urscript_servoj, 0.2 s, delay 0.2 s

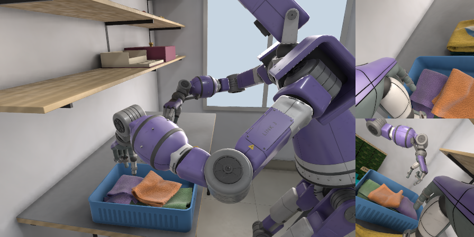R joints 75 56 -57 95 120 -52 -62, 502 -129 211, 9 40 -91, 20 89 41, 27, tips 15 18 124, 15 77 126, 7 43 75, -10 40 66. L joints 68 40 -34 91 66 -75 -13, 564 194 179, -5 -1 -100, -75 66 3, 28, tips 15 -17 124, 15 -76 125, 7 -44 74, -10 -40 66. Torso joints 454. Base. Camera 252 808 569, 22 -92 -32, -98 -22 -3
servoj([1.3045, 0.9706, -0.9958, 1.6582, 2.0943, -0.9058, -1.0853]) # right
rq_move(183) # right
set_thumb([0.015, 0.018, 0.124]) # right
set_index([0.015, 0.077, 0.126]) # right
set_middle([0.007, 0.043, 0.075]) # right
set_ring([-0.010, 0.040, 0.066]) # right
servoj([1.1805, 0.7069, -0.5966, 1.5815, 1.1451, -1.3092, -0.2297]) # left
rq_move(182) # left
set_thumb([0.015, -0.017, 0.124]) # left
set_index([0.015, -0.076, 0.125]) # left
set_middle([0.007, -0.044, 0.074]) # left
set_ring([-0.010, -0.040, 0.066]) # left
set_torso([0.454])
set_base([0.000, 0.000, 0.0000])

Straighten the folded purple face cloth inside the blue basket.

rq_move(182) # right
set_thumb([0.015, 0.017, 0.124]) # right
servoj([1.2235, 0.6584, -0.5956, 1.3902, 1.3118, -1.3118, -0.6190]) # left
rq_move(183) # left
set_thumb([0.015, -0.018, 0.124]) # left
set_index([0.015, -0.075, 0.125]) # left
set_ring([-0.010, -0.041, 0.066]) # left
